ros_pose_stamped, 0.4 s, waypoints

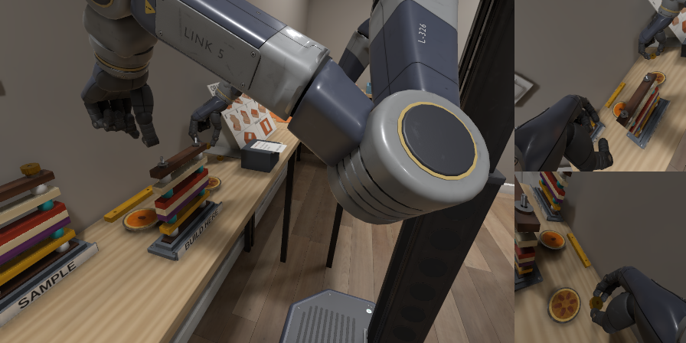R 529 35 134, 0 0 -100, 87 50 0, 17, tips 15 31 124, 24 64 125, 6 63 125, -10 41 57, -21 40 52. L 443 375 260, -4 -5 -100, -91 42 1, 18, tips 17 -24 106, 17 -70 108, 6 -44 74, -10 -41 65, -21 -39 60. Base. Camera 131 685 412, 31 -84 -44, -94 -35 2
right_pose: {position: {x: 0.5292, y: 0.0355, z: 0.1344}, orientation: {x: 0.500, y: 0.866, z: 0.000, w: 0.001}}
right_gripper: {position: 0.0173}
right_thumb: {thumb_x: 0.0145, thumb_y: 0.0310, thumb_z: 0.1237}
right_index: {index_x: 0.0238, index_y: 0.0638, index_z: 0.1251}
right_middle: {middle_x: 0.0055, middle_y: 0.0630, middle_z: 0.1247}
right_ring: {ring_x: -0.0098, ring_y: 0.0412, ring_z: 0.0574}
right_little: {little_x: -0.0214, little_y: 0.0401, little_z: 0.0523}
left_pose: {position: {x: 0.4428, y: 0.3745, z: 0.2602}, orientation: {x: 0.539, y: -0.842, z: 0.012, w: 0.030}}
left_gripper: {position: 0.0179}
left_thumb: {thumb_x: 0.0171, thumb_y: -0.0239, thumb_z: 0.1065}
left_index: {index_x: 0.0171, index_y: -0.0700, index_z: 0.1082}
left_middle: {middle_x: 0.0062, middle_y: -0.0438, middle_z: 0.0739}
left_ring: {ring_x: -0.0096, ring_y: -0.0407, ring_z: 0.0654}
left_little: {little_x: -0.0210, little_y: -0.0388, little_z: 0.0596}
base: {forward: 0.0000, left: 0.0000, turn_left: 0.000}

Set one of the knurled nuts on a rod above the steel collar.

right_pose: {position: {x: 0.4970, y: 0.1097, z: 0.1974}, orientation: {x: 0.499, y: 0.866, z: 0.001, w: 0.000}}
right_gripper: {position: 0.0024}
right_thumb: {thumb_x: 0.0171, thumb_y: 0.0512, thumb_z: 0.1167}
right_index: {index_x: 0.0218, index_y: 0.0518, index_z: 0.1213}
right_middle: {middle_x: 0.0052, middle_y: 0.0538, middle_z: 0.1203}
right_ring: {ring_x: -0.0107, ring_y: 0.0426, ring_z: 0.0556}
right_little: {little_x: -0.0213, little_y: 0.0408, little_z: 0.0510}
left_pose: {position: {x: 0.4429, y: 0.3745, z: 0.2602}, orientation: {x: 0.539, y: -0.842, z: 0.012, w: 0.030}}
left_gripper: {position: 0.0181}
left_thumb: {thumb_x: 0.0171, thumb_y: -0.0236, thumb_z: 0.1071}
left_index: {index_x: 0.0171, index_y: -0.0700, index_z: 0.1081}
left_middle: {middle_x: 0.0062, middle_y: -0.0438, middle_z: 0.0740}
left_ring: {ring_x: -0.0097, ring_y: -0.0407, ring_z: 0.0648}
left_little: {little_x: -0.0207, little_y: -0.0387, little_z: 0.0596}
base: {forward: -0.0001, left: -0.0002, turn_left: 0.000}
